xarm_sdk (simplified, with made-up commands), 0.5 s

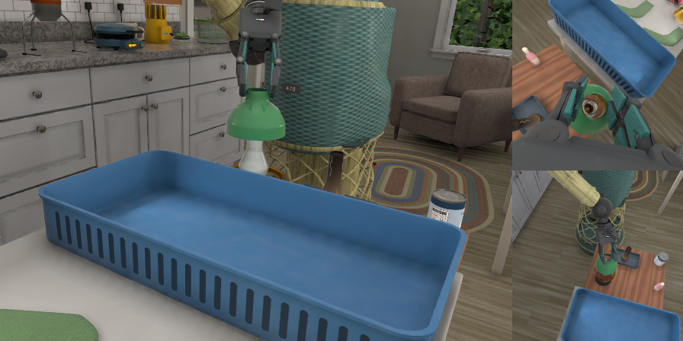R 710 172 306, 53 33 -78, 52 -85 0, 43. Camera 1442 584 441, -82 -46 -35, -50 86 5
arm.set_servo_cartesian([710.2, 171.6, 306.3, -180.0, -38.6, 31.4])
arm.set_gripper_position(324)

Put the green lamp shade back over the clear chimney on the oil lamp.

arm.set_servo_cartesian([709.2, 171.5, 300.4, -180.0, -38.6, 31.5])
arm.set_gripper_position(251)
